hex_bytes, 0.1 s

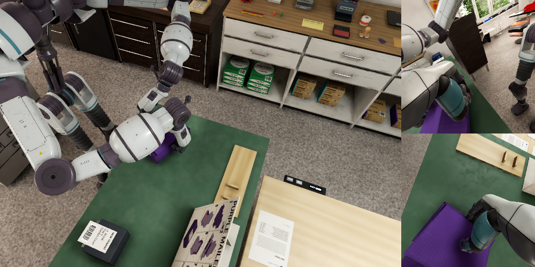R -110 951 675, -55 73 41, 58 68 -44, 62, tips 22 18 153, 30 100 155, 5 100 155. L -233 938 779, -20 98 -1, 55 12 82, 0, tips 29 -54 100, 26 -59 153, 8 -54 93. Base. Camera 1879, 2 81 59, 100 -3 0

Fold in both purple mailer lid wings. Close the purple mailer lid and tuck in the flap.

8008008008008008007EF800800800800800800800800800800800800800800800FFF800800800800800800800800800800800800
